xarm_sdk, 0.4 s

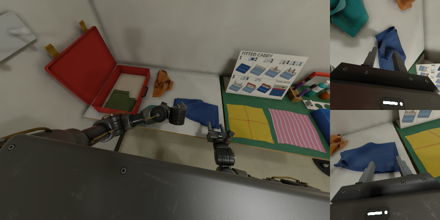R 448 -240 871, 94 0 -34, 0 -100 0, 60. L 505 -2 898, 66 -1 -75, 61 -59 53, 44. Base. Head 10 58. Camera 118 12 1496, 52 9 -85, 17 -98 0
right.set_servo_cartesian([448.3, -240.4, 870.8, -179.2, -70.0, -0.8])
right.set_gripper_position(464)
left.set_servo_cartesian([504.8, -1.8, 898.3, 144.8, -22.5, 61.1])
left.set_gripper_position(339)
base.move(0.0, 0.0, 0.0)
head.move(10.0, 58.1)

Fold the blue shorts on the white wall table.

left.set_servo_cartesian([505.0, -8.4, 885.1, 139.0, -13.6, 74.4])
left.set_gripper_position(315)
